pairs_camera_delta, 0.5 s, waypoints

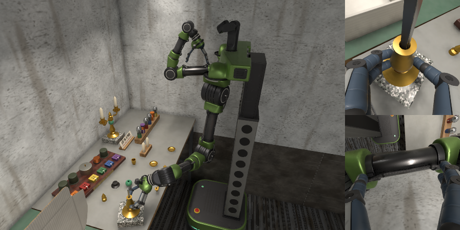R 174 -385 1628, 1 87 49, -96 -13 25, 126, tips 0 -75 146, 12 74 147, -12 74 147. L -210 444 1165, -62 78 -8, -58 -39 71, 34, tips 0 26 144, 12 -24 146, -12 -26 146. Base. Camera 1854, -1 -87 -49

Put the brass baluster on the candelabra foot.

R: position x=+0 y=+0 z=+0 rotation rx=-0.1 ry=+0.0 rz=+0.0 | L: position x=+0 y=+1 z=+0 grip=+11 thumb thumb_x=+0 thumb_y=+6 thumb_z=+0 index index_x=+0 index_y=-7 index_z=+0 middle middle_x=+0 middle_y=-6 middle_z=+0 | base forward=+0 left=+0 turn_left=+0.0
